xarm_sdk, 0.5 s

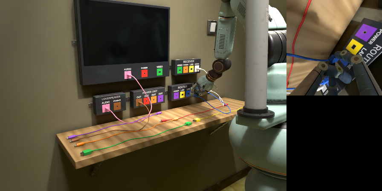R 497 -183 892, 67 1 -74, 74 0 67, 23, tips 0 28 103, 14 1 145, -16 2 145. Base. Camera -368 763 1171, 81 -54 -22, -56 -83 -1
arm.set_servo_cartesian([496.5, -182.5, 891.5, 138.0, -0.7, 90.3])
arm.set_gripper_position(137)
arm.move_thumb(0.0, 28.2, 102.9)
arm.move_index(14.4, 0.5, 145.0)
arm.move_middle(-15.7, 1.7, 145.3)
base.move(0.0, 0.0, 0.0)

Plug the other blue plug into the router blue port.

arm.set_servo_cartesian([507.7, -184.3, 892.2, 137.9, -0.5, 89.5])
arm.set_gripper_position(49)
arm.move_thumb(0.0, 28.6, 102.0)
arm.move_index(-6.5, -2.7, 134.1)
arm.move_middle(5.3, -1.8, 134.6)
base.move(0.2, 0.0, 0.0)
